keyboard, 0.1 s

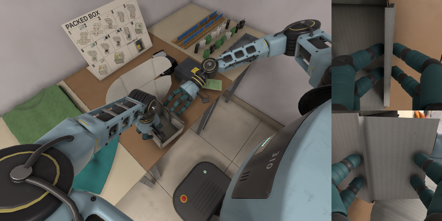R 16 535 321, -68 43 -59, -33 -90 -28, 68, tips 19 -42 131, 19 43 131, -19 42 131, -19 -42 131. L -77 582 241, 1 100 1, -75 1 -66, 5, tips 19 12 131, 19 -9 130, -19 -10 130, -19 12 132. Base. Camera 654, -2 86 51, 100 2 0

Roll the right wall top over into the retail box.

R> a1 f1 s1 i1 l1 L> r1 w1 i2 l3 z7 thumb 0 2 0 index 0 -2 0 middle 0 -2 0 ring 0 2 0
